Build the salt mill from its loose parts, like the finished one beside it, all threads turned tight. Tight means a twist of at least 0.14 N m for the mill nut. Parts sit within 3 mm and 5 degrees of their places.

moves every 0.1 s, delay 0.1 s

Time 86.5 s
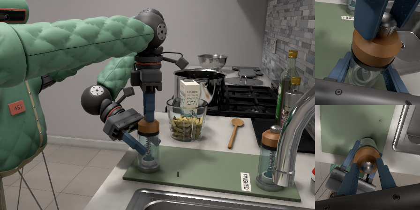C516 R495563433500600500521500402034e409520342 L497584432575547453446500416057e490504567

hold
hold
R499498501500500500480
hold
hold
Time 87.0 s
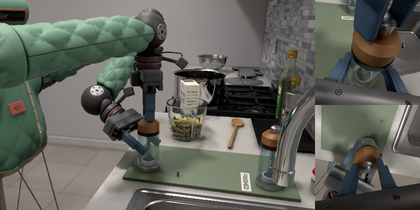C516 R495563433500600500524500403034e409520342 L497584432575547453446500416057e490504567

hold
hold
hold
R499499501500511500500e502498502
R499499501499532500490
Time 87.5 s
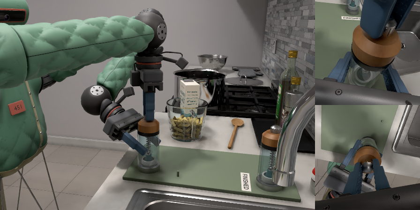C516 R495563433500600500522500402021e409520342 L497584432575547453446500416057e490504567

R499499501499548500500e500492503
R499499501500554500500
R499499501500554500500e500491504
R499499501499553500500
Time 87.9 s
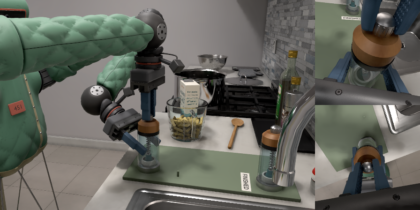C516 R495563433500600500453500412021e408516343 L497584432575547453446500416057e490504567

R499499502499555500500e501491504
R499499502500554500500e500490504
R499499501500555500500
R499499501499554500500e501490505
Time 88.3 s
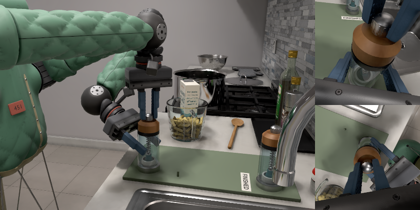C516 R495563433500600500403500475021e406511344 L497584432575547453446500416057e490504567

R499499502499553500500
R500499502500555500500e500488506
R500499501500555500500
R499499501500555500500e499488506
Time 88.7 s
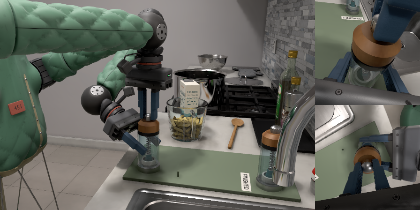C516 R495563433500600500410500544021e404505346 L497584432575547453446500416057e490504567

R499499502500554500500
R500499502499554500500e500487507
R500499501500555500500
R500499501500555500500e499486508
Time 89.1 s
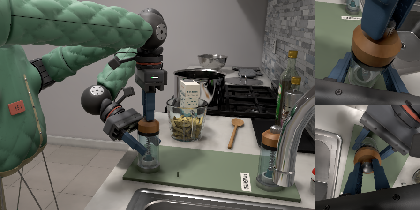C516 R495563433500600500481500598021e402499348 L497584432575547453446500416057e490504567

R499499501499555500500
R500499501499554500500e500484510
R500499501499555500500
R500499501499554500500e500482512
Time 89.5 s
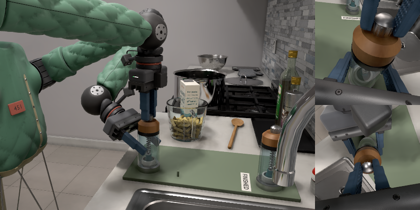C516 R495563433500600501560500580021e400492352 L497584432575547453446500416057e490504567

R500499501499555500500
R499499501499554500500e499480515
R499499501499554500500
R499499501499554500500
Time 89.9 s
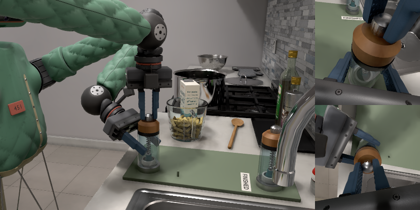C516 R495563433500600501599500510021e397483357 L497584432575547453446500416057e490504567

R500499501499544500500e501482516
R499499501500523500500
hold
hold
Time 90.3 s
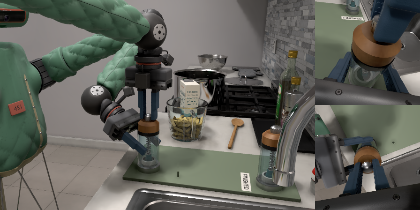C516 R495563433500600500592500461021e395475362 L497584432575547453446500416057e490504567

R499499501500500500513
hold
hold
hold
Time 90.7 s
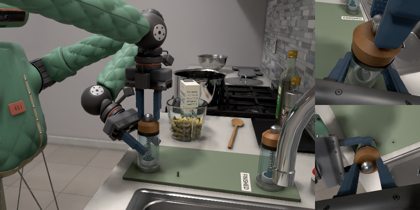C516 R495563433500600500592500460034e395475362 L497584432575547453446500416057e490504567

R499498501500497500500
R499498501500480500500
R499498502500459500500
R499499501500449500500e513523487
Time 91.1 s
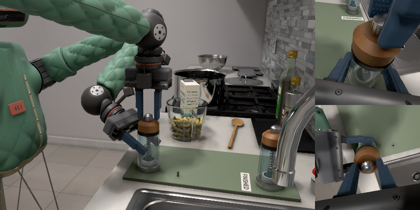C516 R495563433500600500598500481034e396477361 L497584432575547453446500416057e490504567

R500499501500448500500
R499498502500447500500
R499499502500447500500e511523489
R499499501500446499500
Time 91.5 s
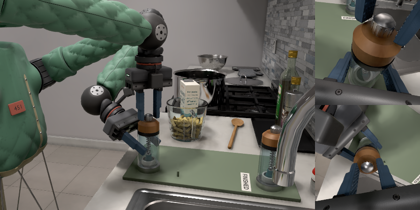C516 R495563433500600500582500557034e399487355 L497584432575547453446500416057e490504567

R499498501500448500500e510520491
R499498501500448500500
R499498502500448500500e510518493
R499499501500448500500
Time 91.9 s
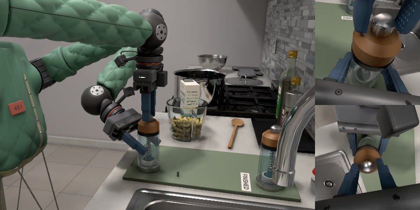C516 R495563433500600500516500599034e401495350 L497584432575547453446500416057e490504567

R499498502500447500500e509517495
R499499501500448500500
R499499501500448500500e508516496
R499499501500447500500
